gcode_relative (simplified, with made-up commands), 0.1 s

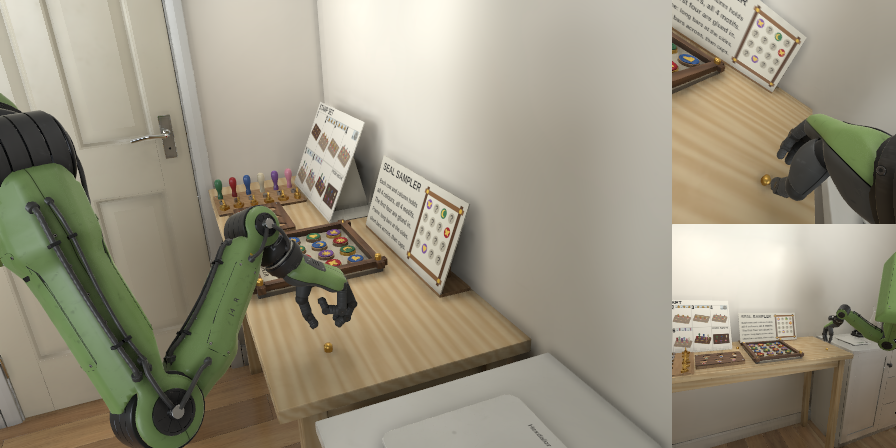R 424 -301 66, 0 0 -100, 79 -62 0, 27, tips 15 26 124, 23 68 125, 6 68 126, -10 40 66. Base. Camera -127 -817 561, 70 60 -39, 63 -77 -7

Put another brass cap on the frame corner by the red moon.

G91 G1 X0.6 Y0.2 Z-2.7 A0.0 B0.0 C0.0 S27.0
